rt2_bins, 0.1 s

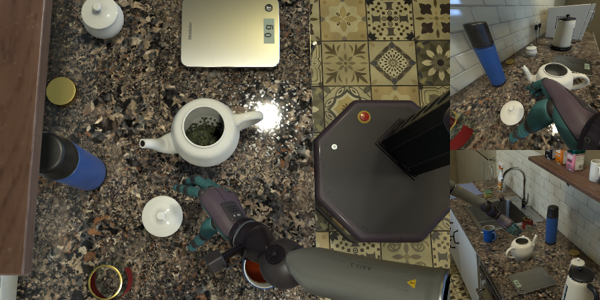R 597 -309 110, 54 -33 -77, -53 -85 0, 96, tips 15 -12 123, 20 104 125, 4 101 125, -13 105 122, -28 104 102. Camera 568 -226 1022, -12 -13 -98, -71 70 -1

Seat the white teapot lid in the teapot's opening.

0 128 128 128 128 128 128 59 128 128 128 127 128 128 129 116 113 129 109 111 131 106 121
